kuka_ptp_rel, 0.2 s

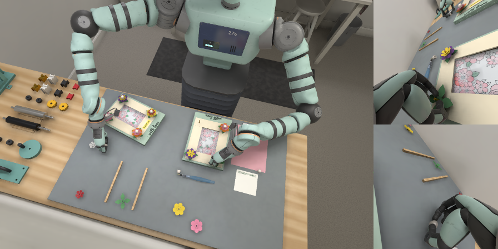R joints 83 75 -115 89 -112 13 -145, 536 -381 11, 0 0 -100, 97 25 0, 3, tips 15 26 91, 17 47 92, 6 37 60. L joints 44 42 -46 105 70 -73 34, 487 97 33, 0 1 -100, -71 71 1, 5, tips 14 -25 91, 15 -48 93, 5 -37 55. Torso joints 279. Base. Camera 812 14 911, -46 -8 -88, -24 97 4

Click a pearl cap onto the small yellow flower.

R: PTP_REL {A1 0.15, A2 0.20, A3 0.01, A4 0.27, A5 -0.11, A6 0.17, A7 0.01}
R: GRIP(0.0)
R: SET_thumb({thumb_x 0.1, thumb_y -3.8, thumb_z 1.2})
R: SET_index({index_x -0.8, index_y 2.9, index_z 2.1})
R: SET_middle({middle_x 0.0, middle_y 0.0, middle_z -1.2})
L: GRIP(0.0)
L: SET_thumb({thumb_x -1.1, thumb_y 1.0, thumb_z 0.3})
